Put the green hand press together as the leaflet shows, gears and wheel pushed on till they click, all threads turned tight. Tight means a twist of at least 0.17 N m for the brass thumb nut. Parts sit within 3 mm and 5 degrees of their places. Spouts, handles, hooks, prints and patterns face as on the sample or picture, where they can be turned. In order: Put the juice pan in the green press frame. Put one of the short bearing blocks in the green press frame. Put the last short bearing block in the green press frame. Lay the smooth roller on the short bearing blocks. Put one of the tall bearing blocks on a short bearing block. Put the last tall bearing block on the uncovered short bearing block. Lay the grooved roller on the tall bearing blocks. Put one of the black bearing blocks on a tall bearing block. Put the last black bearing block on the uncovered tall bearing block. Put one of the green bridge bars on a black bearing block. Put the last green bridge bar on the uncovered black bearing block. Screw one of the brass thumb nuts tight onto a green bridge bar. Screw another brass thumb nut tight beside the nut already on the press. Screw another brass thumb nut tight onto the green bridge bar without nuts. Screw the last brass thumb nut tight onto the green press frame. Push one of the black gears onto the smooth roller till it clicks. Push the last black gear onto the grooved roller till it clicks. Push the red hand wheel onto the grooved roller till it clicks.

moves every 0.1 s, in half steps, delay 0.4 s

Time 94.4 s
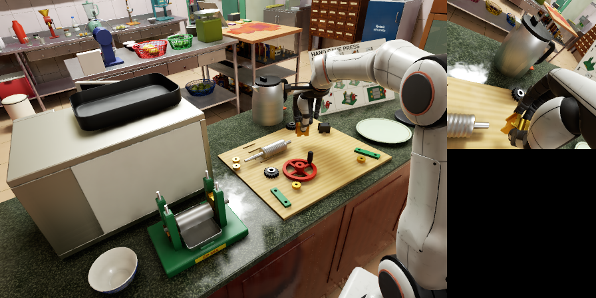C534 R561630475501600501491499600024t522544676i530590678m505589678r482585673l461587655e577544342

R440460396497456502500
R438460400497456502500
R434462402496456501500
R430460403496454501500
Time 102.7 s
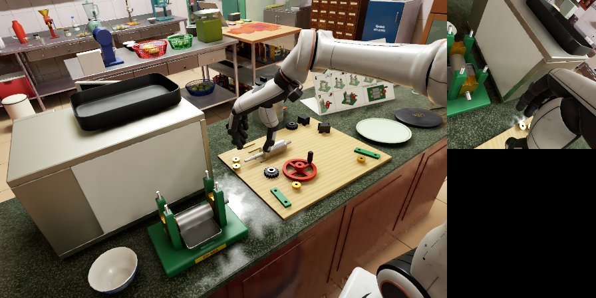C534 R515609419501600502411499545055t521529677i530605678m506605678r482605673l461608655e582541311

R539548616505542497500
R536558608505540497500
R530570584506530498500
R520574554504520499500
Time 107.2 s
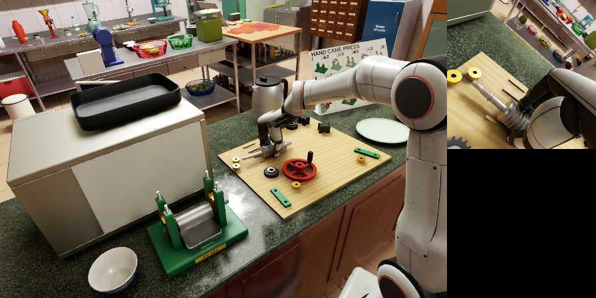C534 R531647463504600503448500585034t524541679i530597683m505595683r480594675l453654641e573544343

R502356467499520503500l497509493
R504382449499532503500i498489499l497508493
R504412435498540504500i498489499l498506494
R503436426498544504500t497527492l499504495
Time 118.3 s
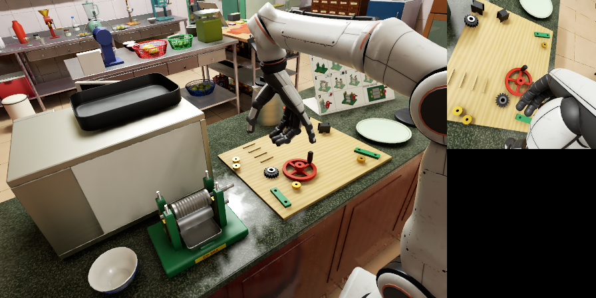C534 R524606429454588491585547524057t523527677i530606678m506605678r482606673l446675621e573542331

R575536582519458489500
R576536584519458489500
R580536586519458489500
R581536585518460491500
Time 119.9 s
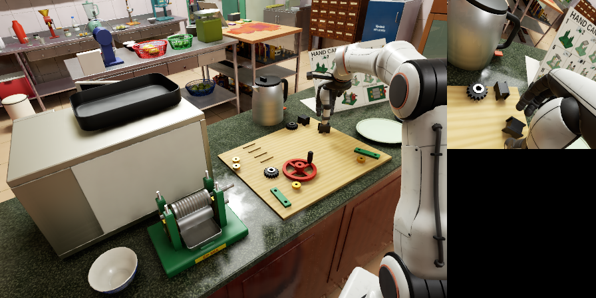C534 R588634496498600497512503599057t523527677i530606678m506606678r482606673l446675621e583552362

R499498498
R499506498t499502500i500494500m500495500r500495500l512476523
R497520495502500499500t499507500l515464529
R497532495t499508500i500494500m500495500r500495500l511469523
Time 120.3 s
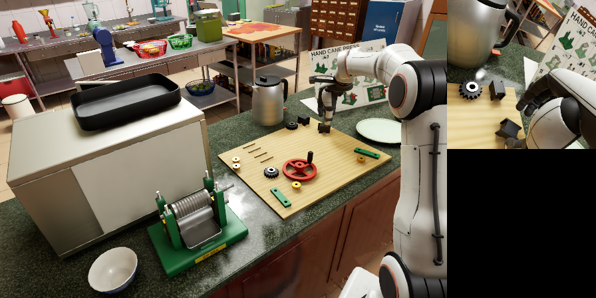C534 R591636498500600500510500600057t523527677i530606678m506606678r482606673l446675621e583553364

R498532497t499497500i500498500m500499500r500496500l504484509
R499524498t500501499i500495499m500497499l501490505
Rt500501500i500499500m500498500l500503499
Rt500502500l500501499
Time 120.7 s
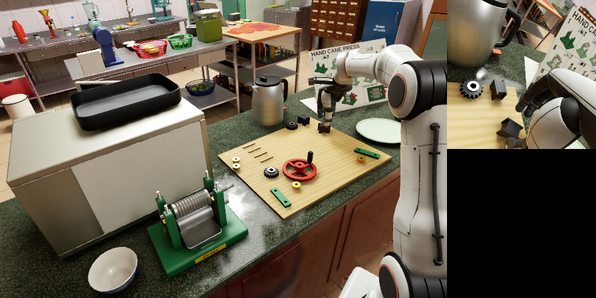C534 R590638498500600500510500600050t522530677i530601678m506602678r482603673l456653642e583553364

Rt500502500l501497501
Rt500500499i500499500l501492504
Rt500506499i500496499m500498499l501489504
Rt500502501i499500500m500499500l500488503
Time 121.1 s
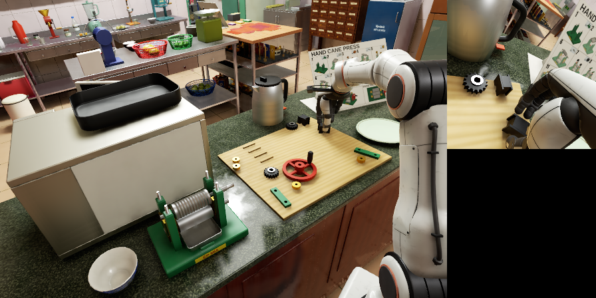C534 R590644498501600500510500600044t522532676i530596678m506598677r482599673l460636652e583553364

R498498497t500501500i500499500l500492501
Rt500497501i500502501m500501501l499503499
Rt500499500i500502500l500486499
Rl499486499
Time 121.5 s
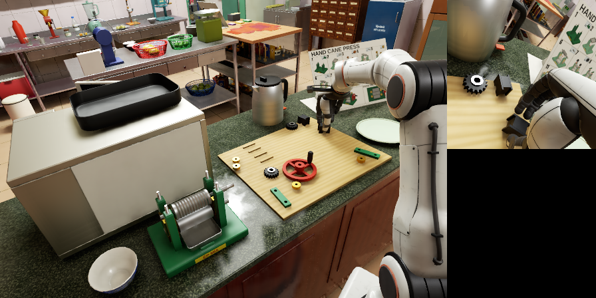C534 R590644498501600500510500600041t522535676i530596678m506598678r482599673l461629654e583553364

Rl501484498
Rt500502500i500497500m500496500r500497500l499514498
Rt500504500i500495500m500494500r500495500l499512499
Ri500495500m500494500r500495500l499503499
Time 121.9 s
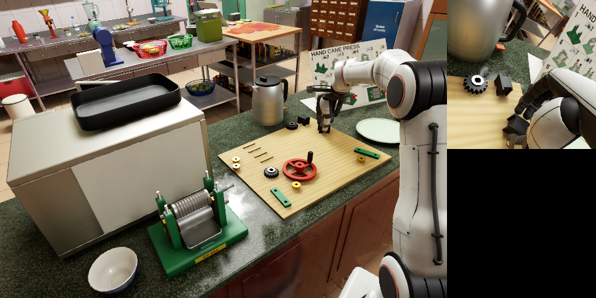C534 R590644498501600500510500600042t521534677i530597678m506598678r482598673l461615658e583553364

Rt500504500i500495500m500494500r500495500l500498499
Rt500504500i500495500m500494500r500495500l500497499
Ri500495500m500494499r500495500l500496500
Rt500503500i500495500m500500499r500495500l500494500
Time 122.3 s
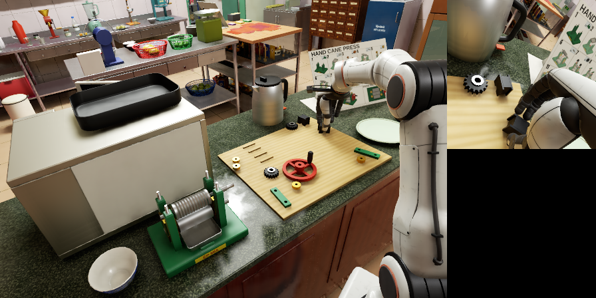C534 R590644498501600500510500600035t522538676i530594678m506593678r482595673l461614656e583553364

Ri500499499m500498499r500494500l501491500
Rt500508498i500497499m500497499l501488500
Rt501514496i500494498m500495499l500485500
Rt501514496i500493498l500486500
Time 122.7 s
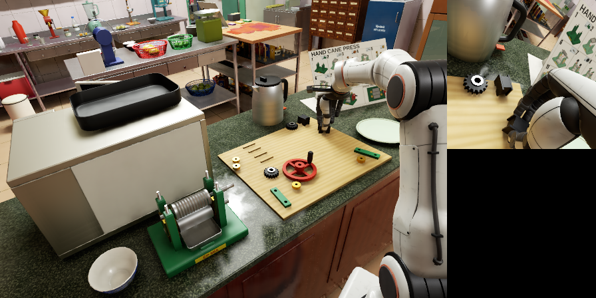C534 R590644498501600500510500600027t522541677i530589678m506588679r482589673l460609655e583553364

Rt501514496i500492497m500494498r500499500l500490500
hold
Ri499492498r500499500
hold
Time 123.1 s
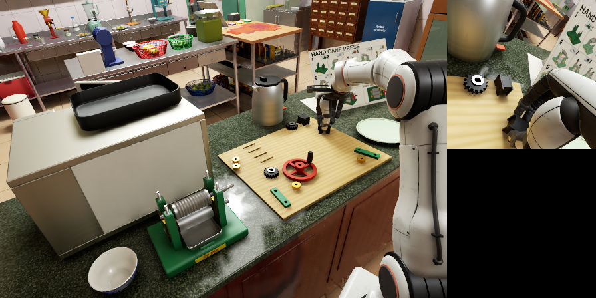C534 R590644498501600500510500600025t522542676i530589678m506588678r482583673l461595655e583553364

R501496497
R501488497
R501480497
R500480500
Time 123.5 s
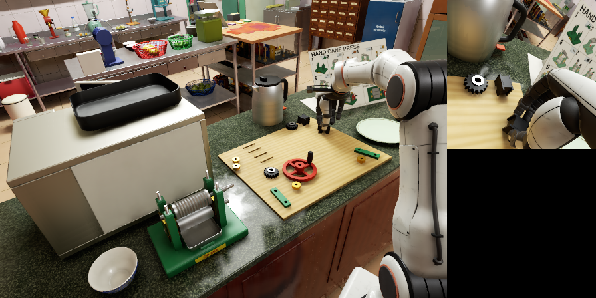C534 R589644498501600500510500600024t522543676i530588678m505587678r482582673l461585655e583553364

hold
R499496498
hold
R499494496t499513497
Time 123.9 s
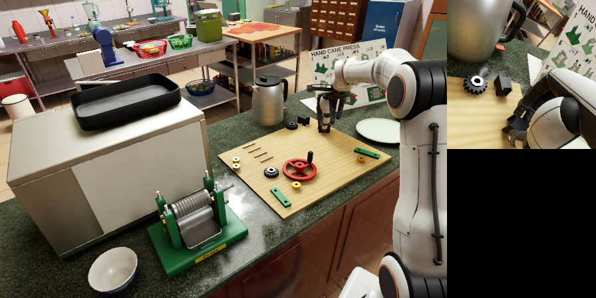C534 R590641498500600500510500600024t522543676i529589678m505587678r482582673l461585655e583553364

R501490497e499492498
R501480497e500484500
R499470498e500472500
R499460498e500462500
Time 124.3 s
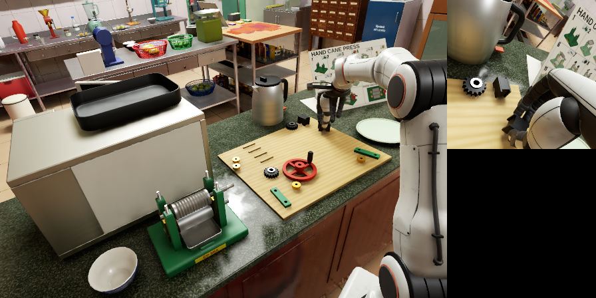C534 R590641498501600500510500600024t522543676i529589678m505587678r482582673l461585655e583553364

R501450497e500456500
R501442497e501454497
R501440497e501456497
R499450498e499458498
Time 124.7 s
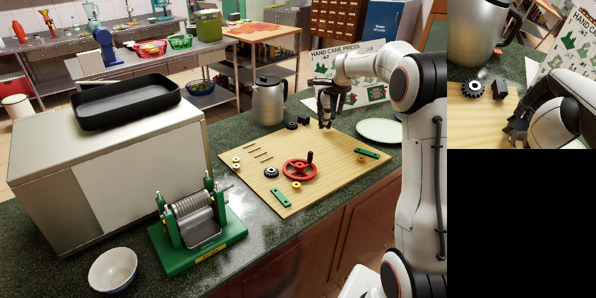C534 R590637498500600500510500600024t521542676i529588678m505587678r482582673l461585655e583550364

R499458498e500460500
R499458498e500460500
R501456497e500458500
R501454497e500458500
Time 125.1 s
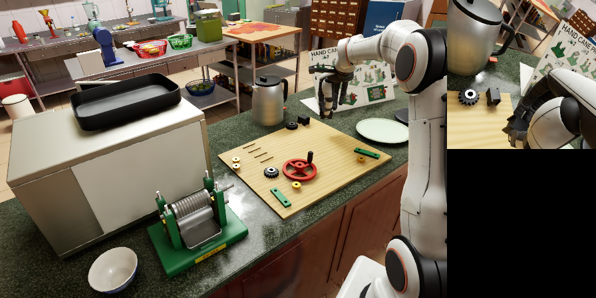C534 R590625498500600500510500600024t521542676i529588678m505587678r482582673l461585655e583540363

R501454497e500458500
R501454497e499458498
R501456497e500458500
R499452498e500458500
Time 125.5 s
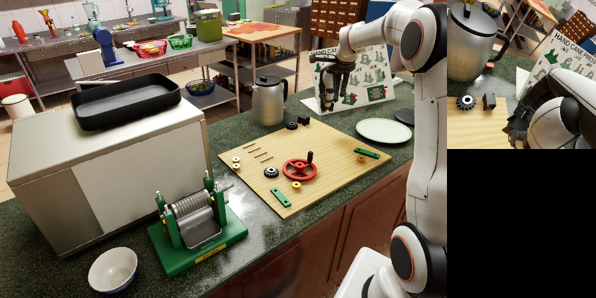C534 R590617498501600500510500600024t521542676i529588678m505587678r482582673l461585655e583531363

R498454497e500458500
R498456497e500458500
R501458497e500458500
R501456497e500458500
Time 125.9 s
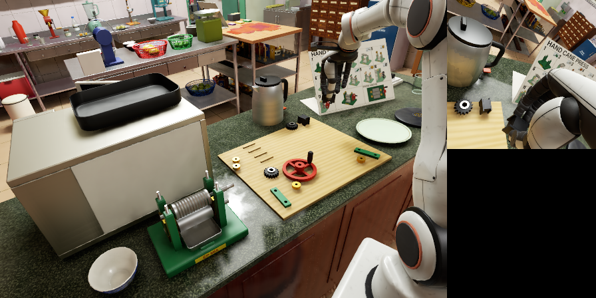C534 R590608498501600500510500600024t521542676i529588678m505587678r482582673l461585655e583522363

R501454497e500458500
R501456497e500458500
R501462497e499458503
R499474496e499466503
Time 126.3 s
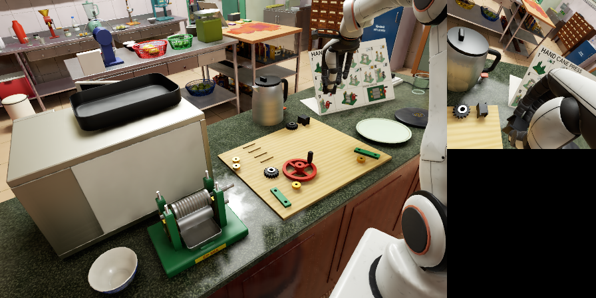C534 R590598498501600500510500600024t521542676i529588678m505587678r482582673l461585655e583511363

R498486497
hold
hold
hold
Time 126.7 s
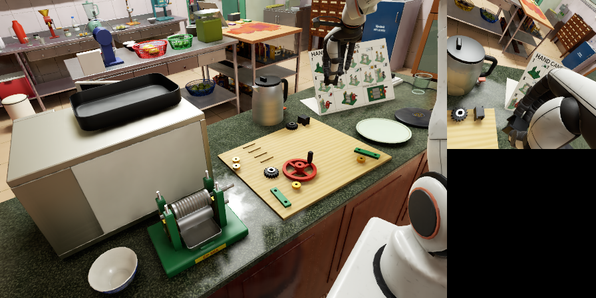C534 R590591498501600500510500600024t521542676i529588678m505587678r482582673l461585655e583504363

hold
R499492496
R494482492500502500500
R483472482500504500500
R457474457500508500500
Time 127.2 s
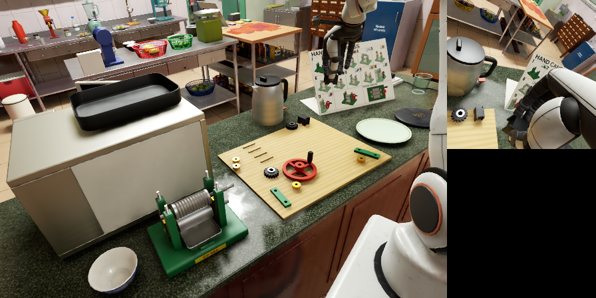C534 R589590498501600500510500600024t521542676i529588678m505587678r482582673l461585655e583502364

R428482433500514500500
R410494416499516498500
R406500411499518498500
R409504412499518498500
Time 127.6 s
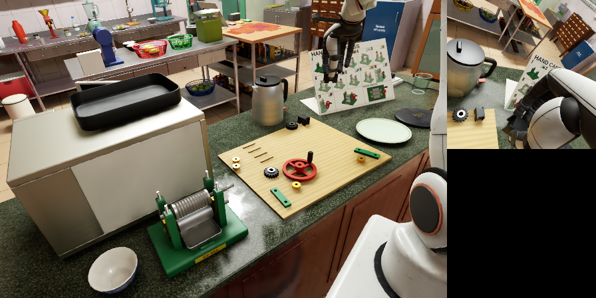C534 R587587495500600500512500599024t521543676i529588678m505588678r482582673l461585655e581499359

R408504413498518501500
R406504411498516501500
R409504414497516499500
R408506413497518499500
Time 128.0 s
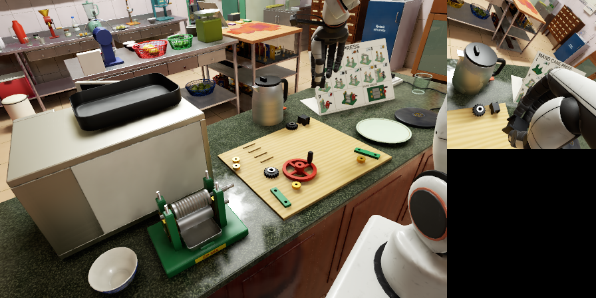C534 R571586480501600501523499597024t521542676i529588678m505588678r482582673l461585655e577494347

R406506411496518501500
R409506412496516501500
R408504413496516501500
R408506413497518499500
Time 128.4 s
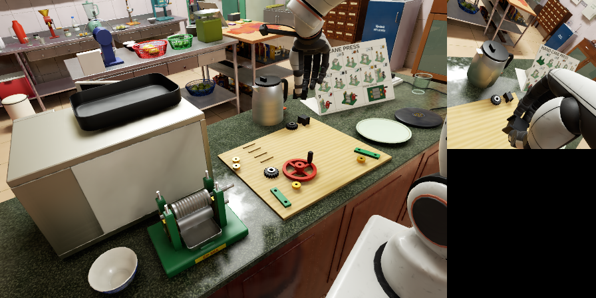C534 R551588462501600502535498594024t521542676i529588678m505588678r482582673l461585655e574491335

R408506413498518501500
R408508413497516502500
R409506414496516501500
R408506413496518501500
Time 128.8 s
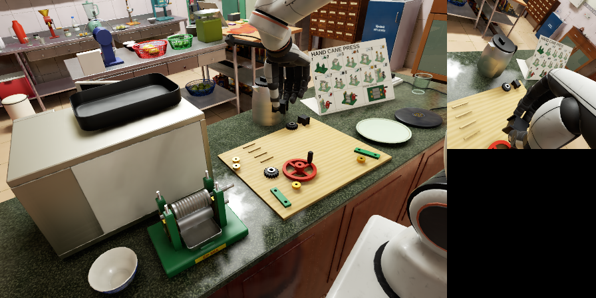C534 R531589444501600502548498588024t521542676i529588678m505588678r482582673l461585655e572490330

R409506414497518502500
R408506413497516502500
R409506414496516501500
R410506413496518501500
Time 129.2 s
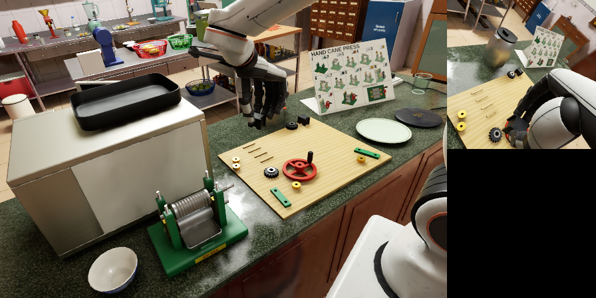C534 R512591426501600502559497581024t521542676i529588678m505588678r482582673l461585655e567491330

R412506415497518502500
R409506414497516502500
R408506413497516502500
R408508413497518502500
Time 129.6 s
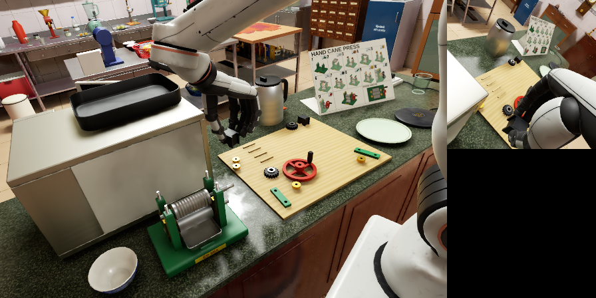C534 R489592405501600502571498571024t521542676i529588678m505588678r482582673l461585655e553495332

R410508413497518502500
R419510422497516502500
R431512433497512502500
R457516457497508502500
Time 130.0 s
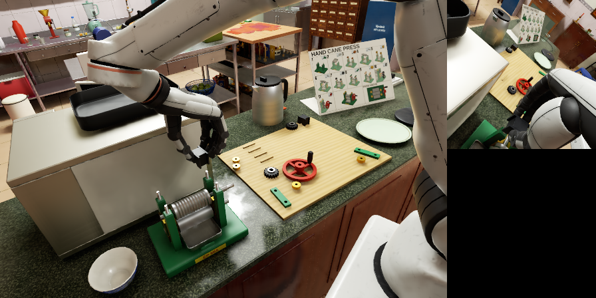C534 R469594387501600502579498561024t521542676i529588678m505588678r482582673l461585655e537501331

R479516476
R493508490
R499500496498500501500
hold
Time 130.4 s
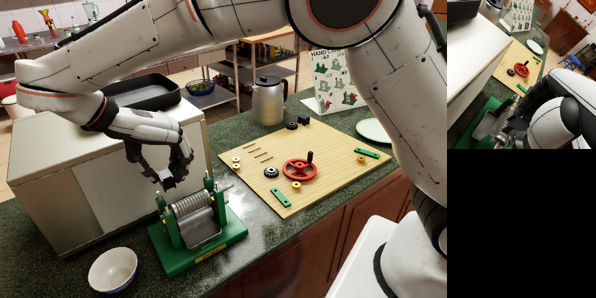C534 R454596373501600502585498552024t521542676i529588678m505588678r482582673l461585655e526508329

R503498501t501514496
hold
hold
R504496502
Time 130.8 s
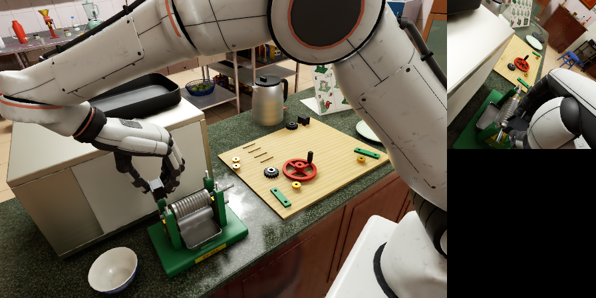C534 R451599370501600501586499551024t521542676i529588678m505588678r482582673l461585655e523510329

hold
R504498502
hold
hold
R504496499
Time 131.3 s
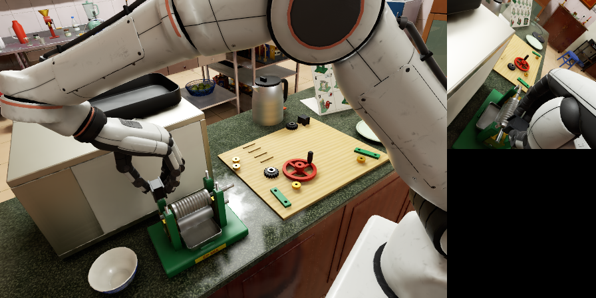C534 R451599370501600501586499551024t521543676i529588678m505588678r482582673l461585655e523510329

R504500499
R504510499500496500500
R504522499499494498500
R504530499
R504540499
R504548499
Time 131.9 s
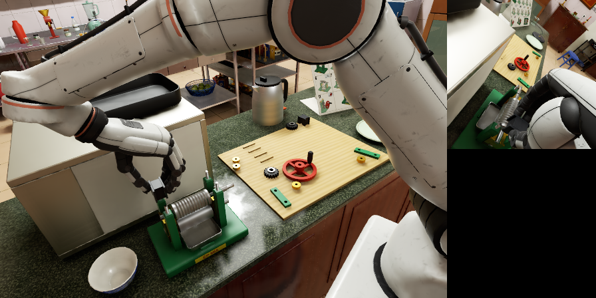C534 R451599370501600501586499551024t521543676i529588678m505588678r482582673l461585655e523510329

R504548499
R503538501
R503524501
R503512501
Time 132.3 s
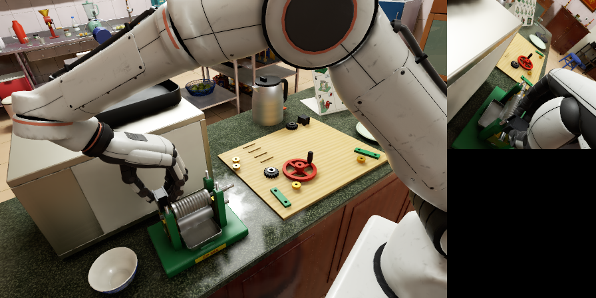C534 R451608370502600500585499553024t521543676i529588678m505588678r482582673l461585655e522511329

R503504501
hold
hold
R503500501t500507499i500496499m500497500
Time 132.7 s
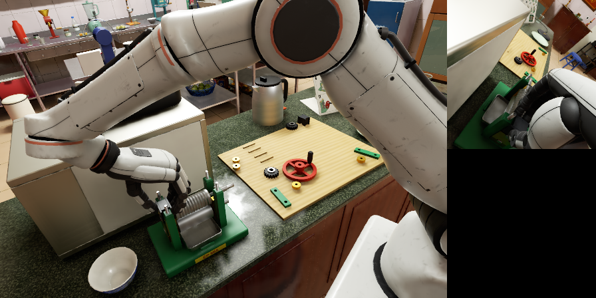C534 R451616370502600500585498553024t521543676i529588678m505587678r482582673l461585655e519514330

Rt499500500i500500501m500500501
Rt500499500i500501500m500501500r500501500l500501500
Rt500499500i500502500m500502500r500502500l500502500
Rt500499500i500503500m500503500r500503500l500503500
Rt500498499i500504500m500504500r500504500l500504500
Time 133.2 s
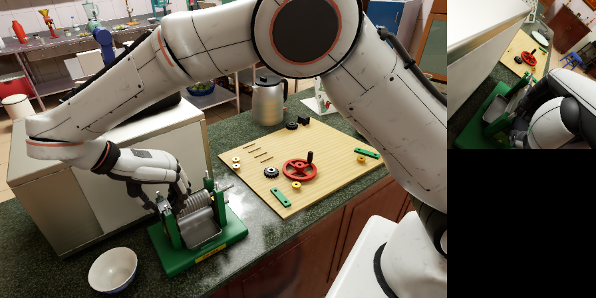C534 R451616370502600500585499553024t521542676i529588678m505587678r482582673l461585655e519514330

Rt500494499i500508499m500511500r500510500l500510500
Rt500496500i500508500m501511500r500512500l500512500
Rt500499500m501510500
Rt500501501i500501501
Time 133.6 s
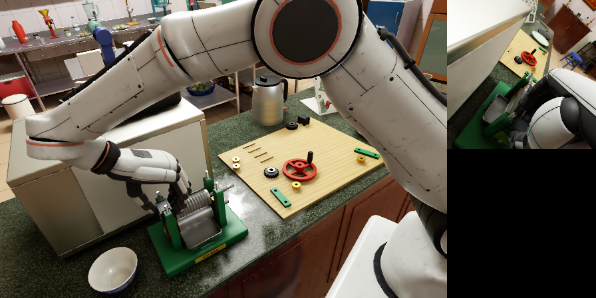C534 R451616370502600500585499553028t521540677i529590678m505588678r482585673l461587655e519514330

Ri500499500m500503501
Rm500501501
Rm500500501
Rm500499501
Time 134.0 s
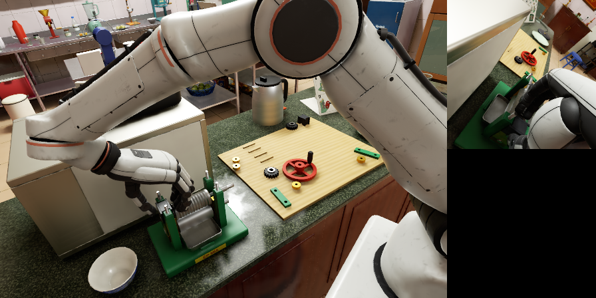C534 R451616370502600500585499553042t521535676i530598678m506599677r482596673l461599655e519514330

Rm500498501
R503490501t500499500i500501500m500499501r500501500l500502500
R503474501
R503442501m500499500
R507408503m500499499
R528400520
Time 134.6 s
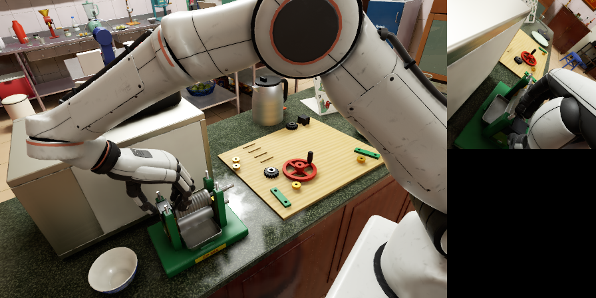C534 R452616370502600500585498553041t521536677i529597678m506599678r482597673l461600655e519514330

R563426547500498500500
R589462568
R602490576
R602512576
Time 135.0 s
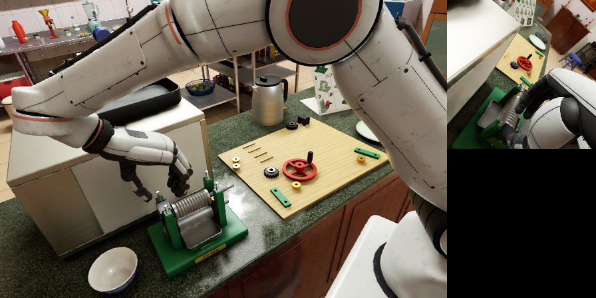C534 R452602371501600500585499553041t521535677i530598678m506598678r482598673l461601655e523511329

R602522576
R603526578502500499500
R603526578
R603526578
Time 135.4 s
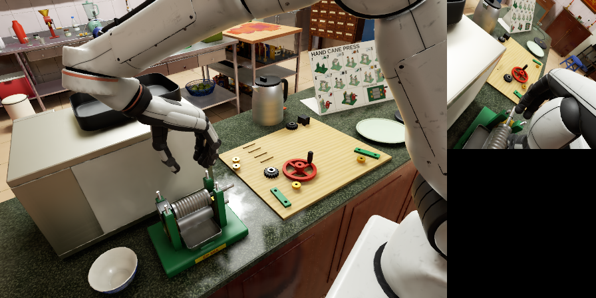C534 R471595385500600500584500554041t521535677i530598678m506598678r482598673l461601655e537501331

R601526582
R597528584502500499500
R593528585
R594530589
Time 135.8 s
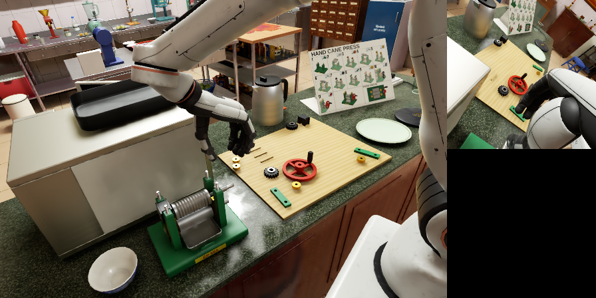C534 R492601401500600499584500554041t521535677i530598678m506598678r482598673l461601655e549496334

R587528591
R585530595503500498500
R581528595
R577528597
